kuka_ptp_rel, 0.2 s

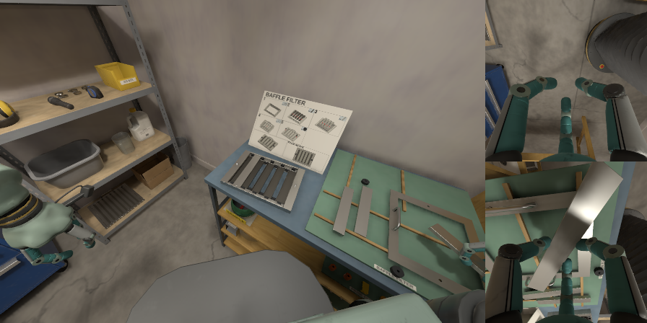R joints 89 127 -95 109 -120 99 33, 106 -637 950, 3 1 -100, -15 99 1, 39, tips 0 -35 147, 22 12 145, -19 12 146. L joints 110 78 -107 132 -120 108 -81, 332 361 1004, 0 0 -100, -17 -99 0, 34, tips 0 25 147, 22 -12 146, -21 -13 147. Torso joints 392. Base. Camera 103 -14 1432, 72 -13 -68, -18 -98 0

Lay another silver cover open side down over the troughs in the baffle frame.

R: PTP_REL {A1 0.03, A2 -0.09, A3 -0.09, A4 -0.19, A5 0.03, A6 -0.04, A7 -0.08}
R: GRIP(23.7)
L: PTP_REL {A1 -0.01, A2 -0.14, A3 0.02, A4 0.02, A5 0.02, A6 0.01, A7 0.14}
L: GRIP(33.8)
SET_base({forward 25.9, left 35.8, turn_left -6.07})
